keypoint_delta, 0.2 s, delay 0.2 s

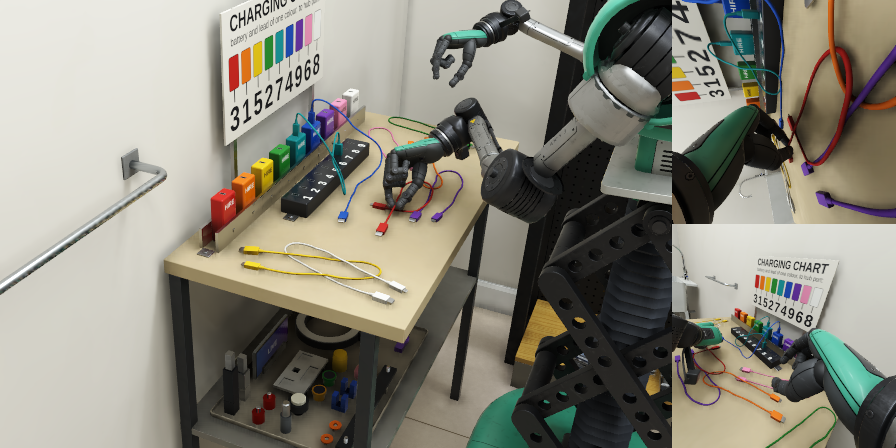R 261 582 1674, -31 78 -54, -90 -42 -9, 14, tips 15 27 124, 15 67 126, 6 44 74, -10 40 66, -22 39 60. L 142 719 1345, -25 64 -72, 95 0 -32, 0, tips 15 -40 124, 16 -55 125, 7 -45 63, -10 -43 57, -22 -41 51. Base. Camera 744, 2 50 87, 100 -4 0

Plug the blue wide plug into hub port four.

R500500500t500500500i500500499m500500501r500500499l500500500 L501511502500501502500501502t500495498i501506498m499500500r500500500l500500500 B500500500
